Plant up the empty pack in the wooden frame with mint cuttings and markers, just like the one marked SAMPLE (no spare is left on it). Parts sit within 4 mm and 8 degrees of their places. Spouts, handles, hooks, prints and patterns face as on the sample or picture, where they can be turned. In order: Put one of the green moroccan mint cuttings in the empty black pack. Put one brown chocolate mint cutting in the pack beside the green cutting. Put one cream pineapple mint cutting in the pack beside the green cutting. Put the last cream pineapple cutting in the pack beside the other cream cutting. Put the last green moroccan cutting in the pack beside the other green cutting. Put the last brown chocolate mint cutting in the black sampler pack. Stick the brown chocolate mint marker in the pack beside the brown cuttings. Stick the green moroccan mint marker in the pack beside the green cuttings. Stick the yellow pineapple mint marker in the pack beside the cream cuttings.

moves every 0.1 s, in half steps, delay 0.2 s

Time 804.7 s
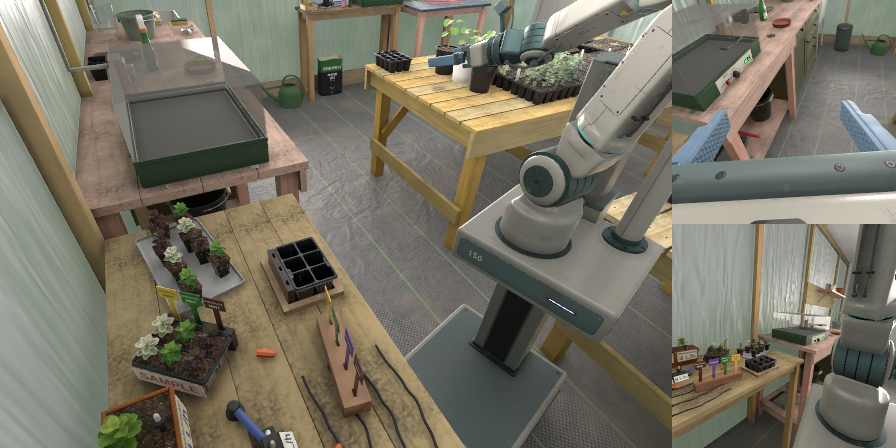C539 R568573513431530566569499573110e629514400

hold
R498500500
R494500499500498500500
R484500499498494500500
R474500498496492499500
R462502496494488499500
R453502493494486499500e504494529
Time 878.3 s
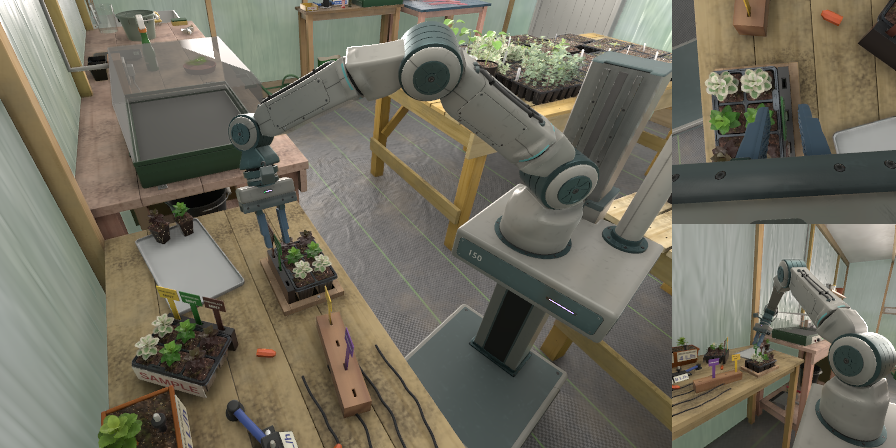C539 R470636404518589459410499456027e538548415

R567474432500510500500
R577492421500510500500
R578498419500512500500
R575508423500512498500
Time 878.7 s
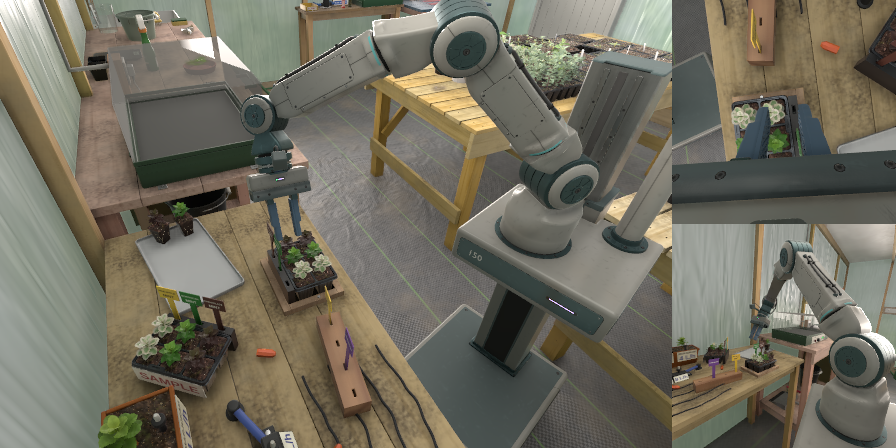C539 R479626395516589458407498462027e549536411

R568520428500510498500
R547532449500508500500
R522536473
R506528491
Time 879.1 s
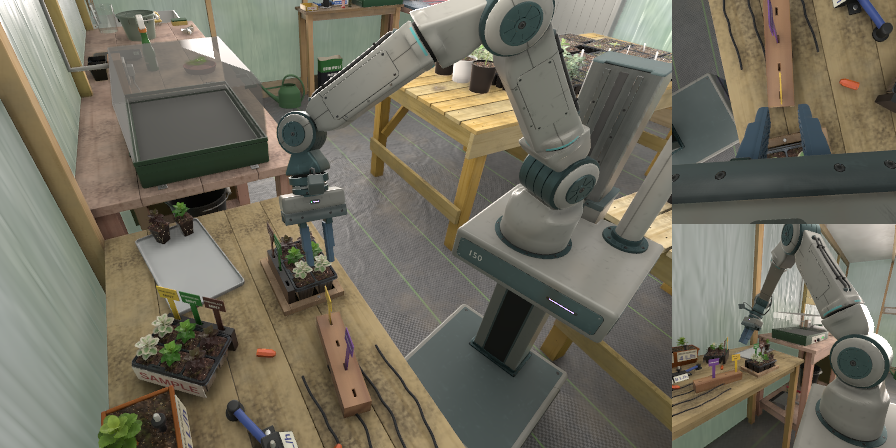C539 R495628378512589457405499470027e561528405

hold
hold
hold
R498514498
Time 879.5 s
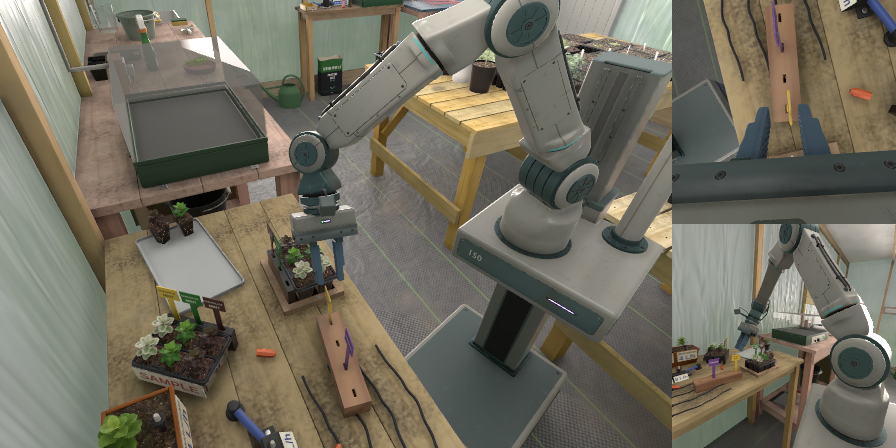C539 R498633374511589457404499472027e561528404

R499530494
R501542492
R501544492e480520485
R501538492
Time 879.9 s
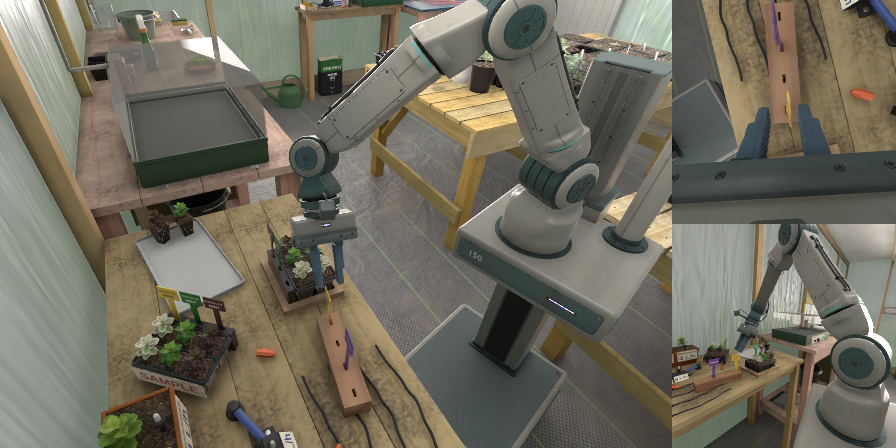C539 R498635374511589456404498472027e560529403

R503528494
R502514498
hold
hold
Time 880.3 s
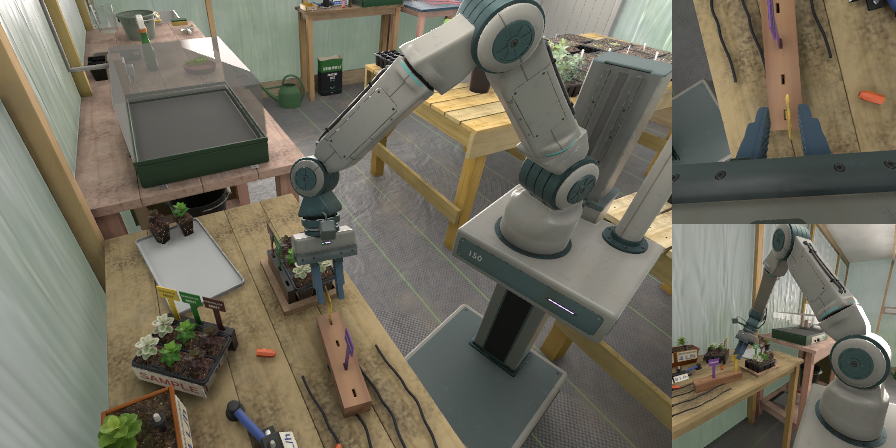C539 R498644372512589457404499472027e556533401

hold
R500500500500500500473
hold
hold
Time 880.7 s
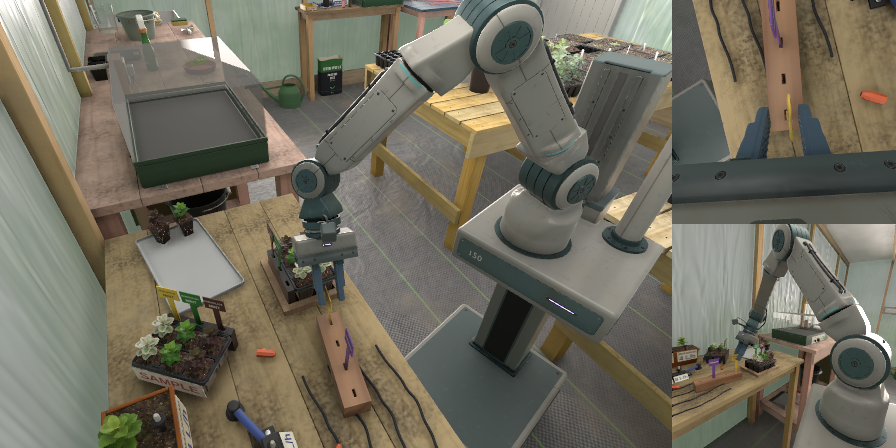C539 R498645372511589456404499472027e556533401

hold
R500488500
R498468500
R498442500500498500500
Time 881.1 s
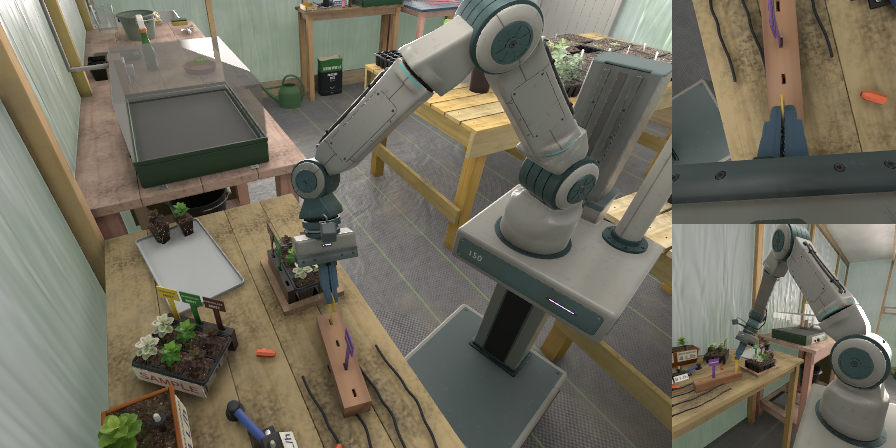C539 R498645372512589456404499472001e556533401

R498418502500496500500
R490406511500494498500
R476406523500490500500
R455426539500488500500
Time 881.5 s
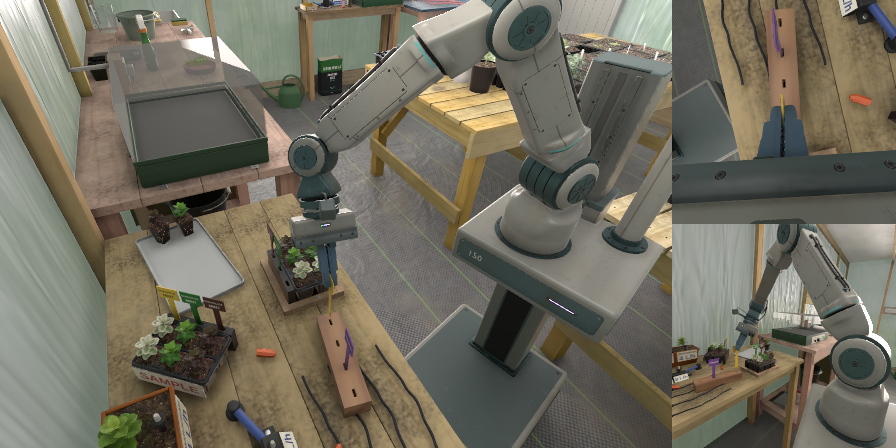C539 R498631372512589457405499470001e561529402

R438454557500488500500
R427482567500490498500
R422504571500492500500
R434530560500492500500
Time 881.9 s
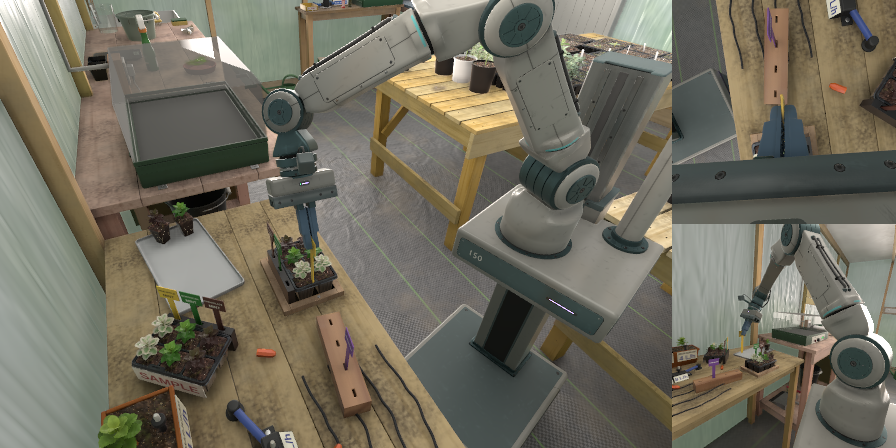C539 R487617382516590458407499462001e560528406

R455558543500492500500
R476568523500494500500
R491558509
R500536502500498502500
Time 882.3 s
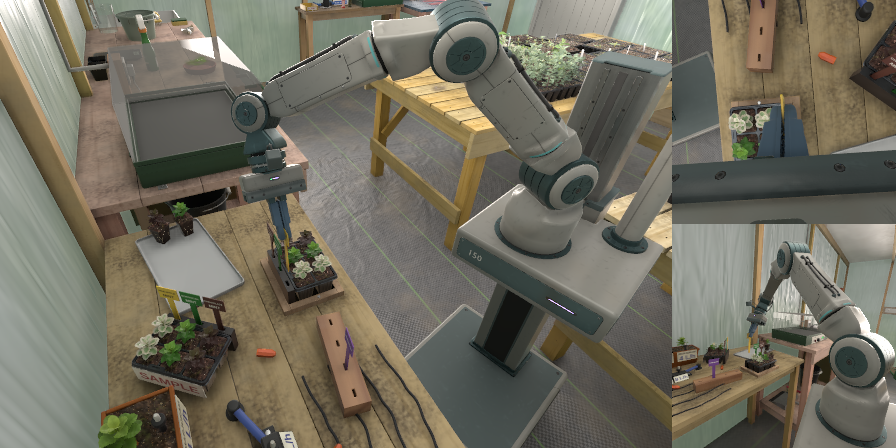C539 R476623393519590459410499457001e547539409

R502516500
hold
hold
R500500500
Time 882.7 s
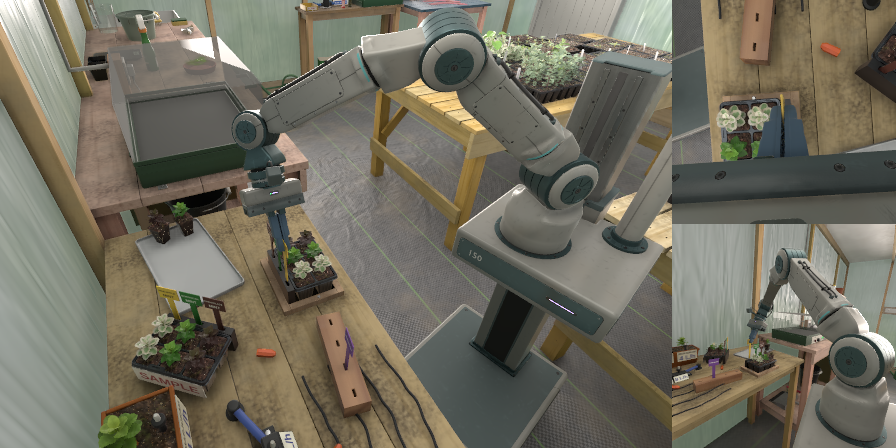C539 R475632394519590460410499456001e543543410

R500504498
R500510498500502500500
R500512498
R500512500
R500512500
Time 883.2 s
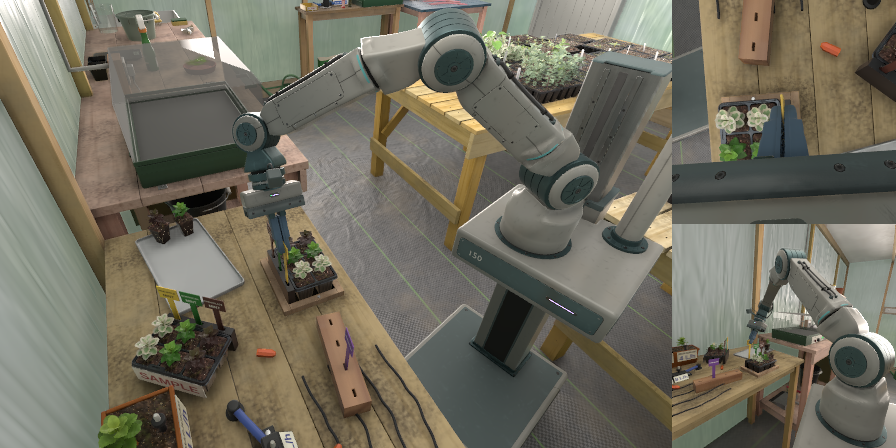C539 R475633394518590460410499457001e543543410

R500512500
R500510500
R500510502
R500512500
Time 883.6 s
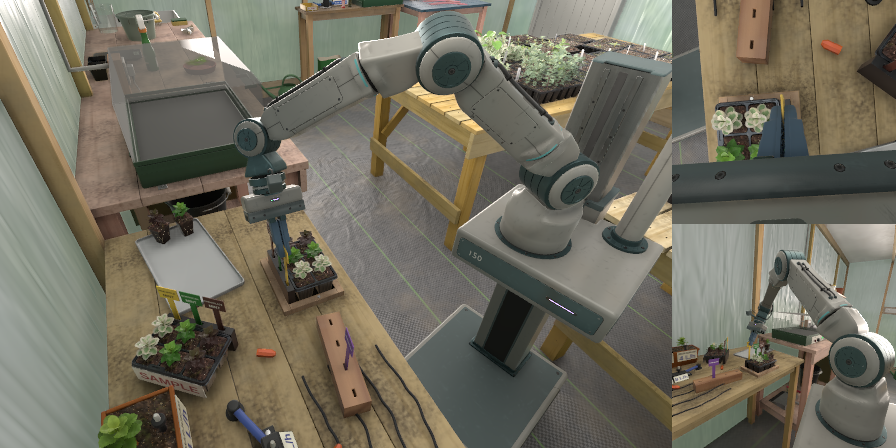C539 R475636394518590460410499457001e542544410

R500512500
R500512500
R502510500
R502510500
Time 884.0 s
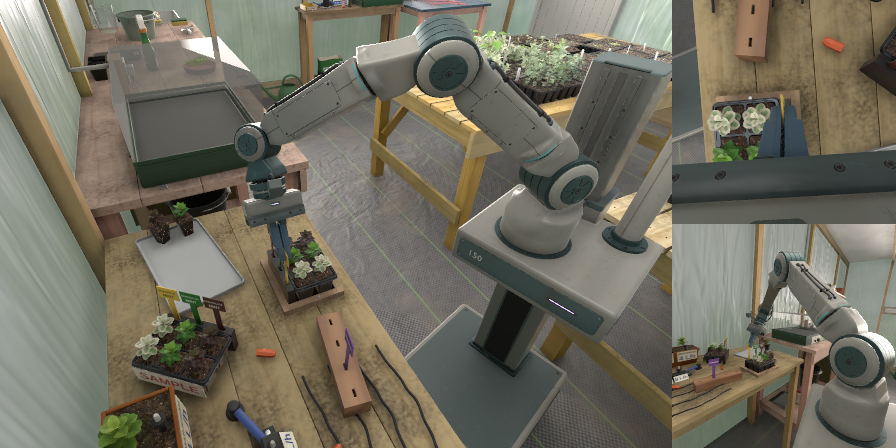C539 R475638394518590460410499456001e541545409

R500510500
R500508500
R500504500
hold
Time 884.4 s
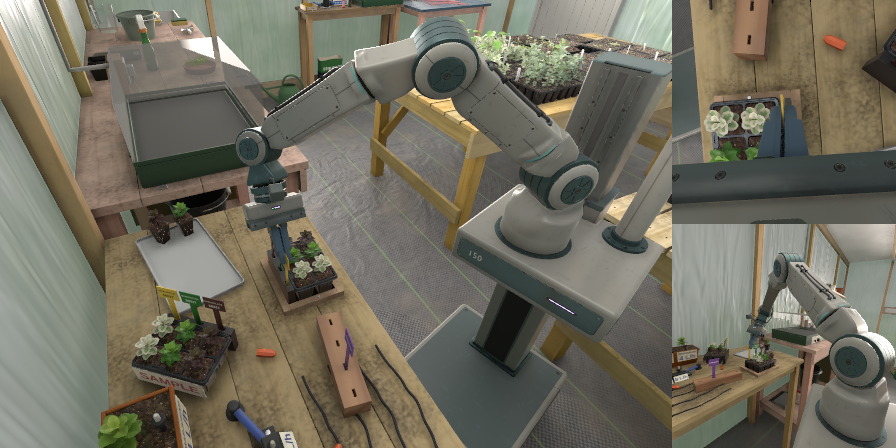C539 R475640394518590459410499457001e541546409

hold
R500502500500500500526
hold
hold
hold
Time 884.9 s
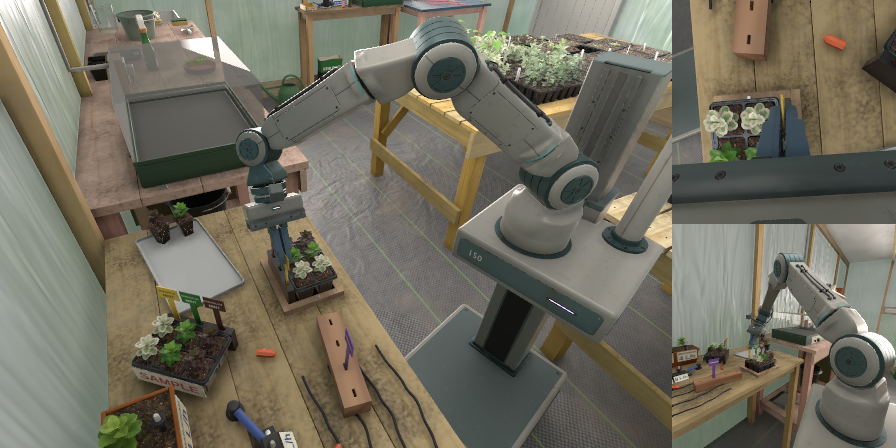C539 R475641394518590459410499457018e541546410

R500494500
R500478500
R500456500
R502432500
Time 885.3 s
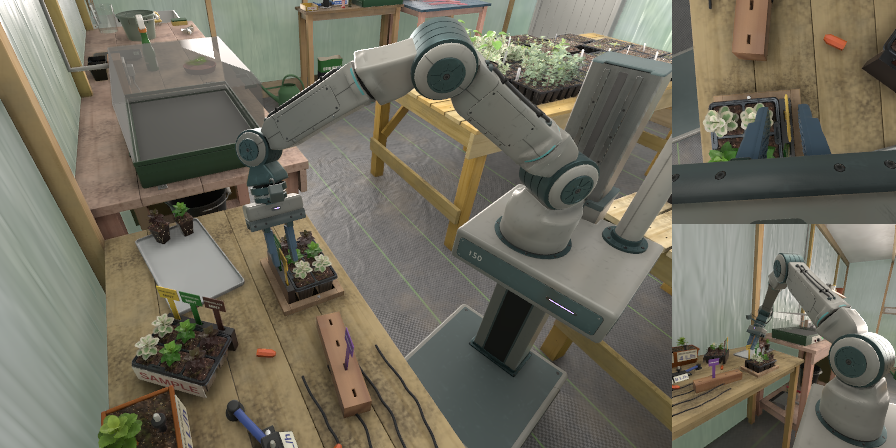C539 R475640394518590459410499457027e541546410

R512420502
R535424508
R555434509
R565444510
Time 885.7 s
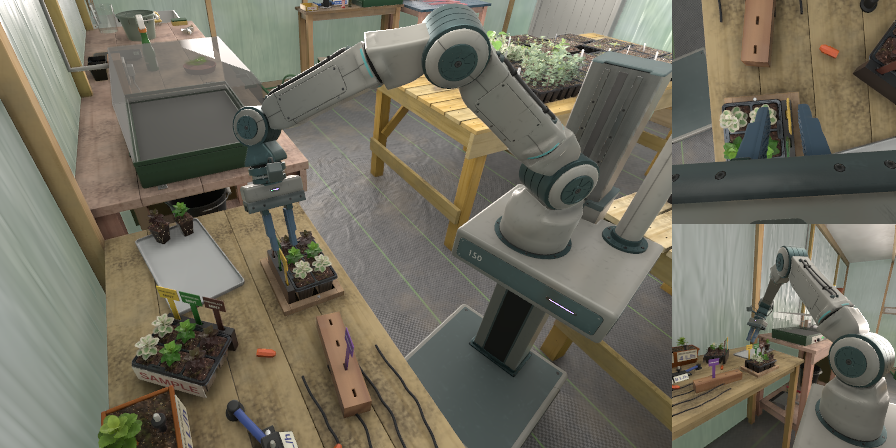C539 R476628394518590459410499457027e545540410

R561456510
R547470509
R529482507
R512492502
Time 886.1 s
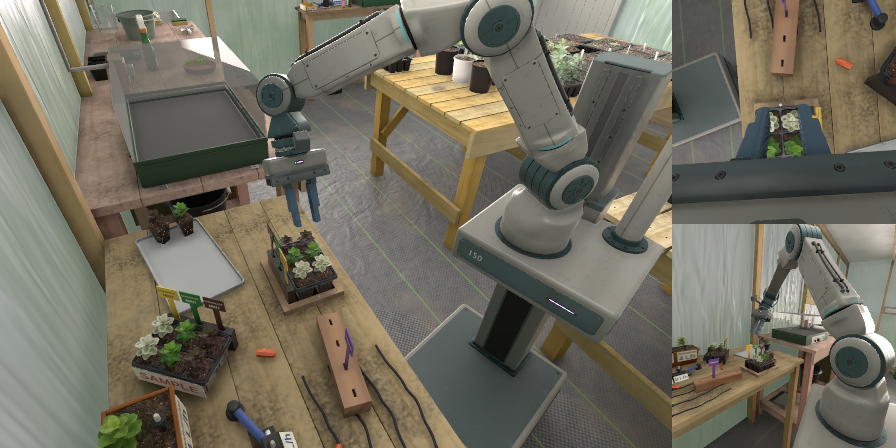C539 R488616396518590459410498457027e558529412

hold
hold
R500500500
hold
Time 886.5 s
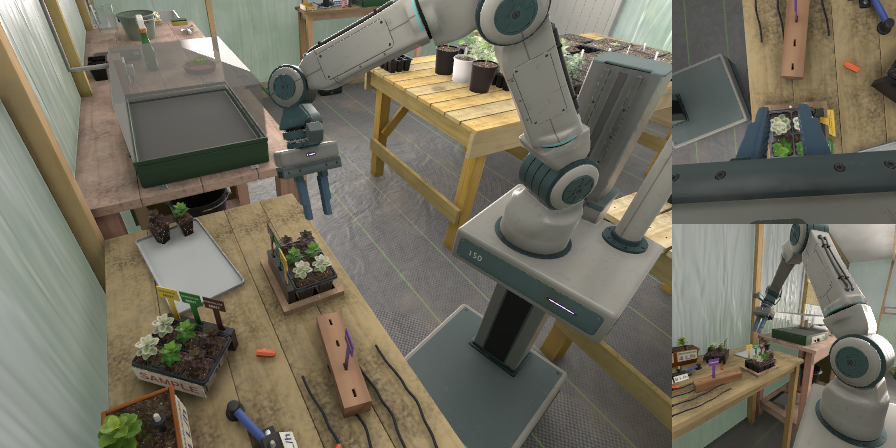C539 R492613397518590459410499457027e562526412

hold
hold
hold
hold
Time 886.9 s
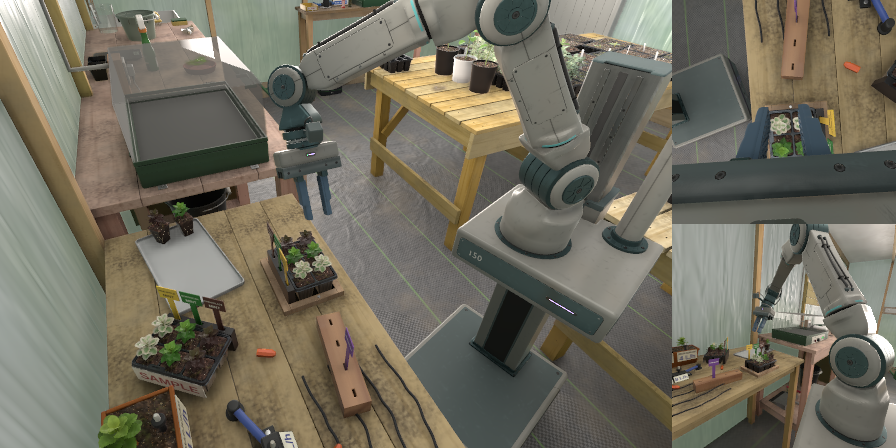C539 R492613397518590459410499457027e562526412

hold
hold
hold
hold
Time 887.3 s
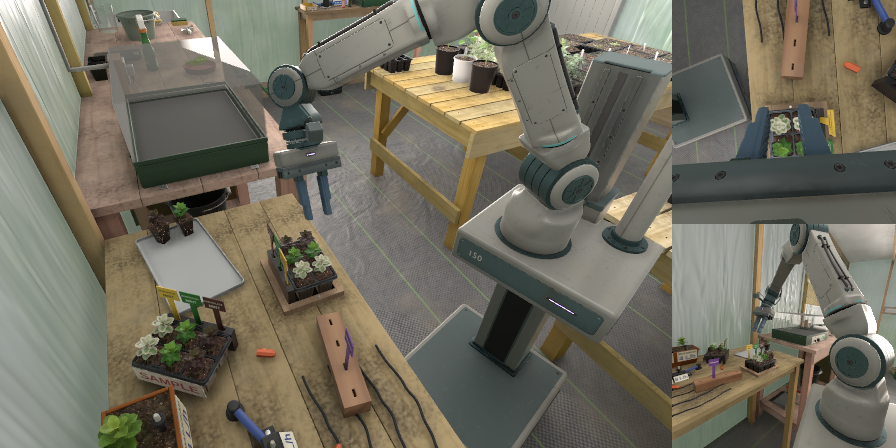C539 R492613397518590459410499457027e562526412

done
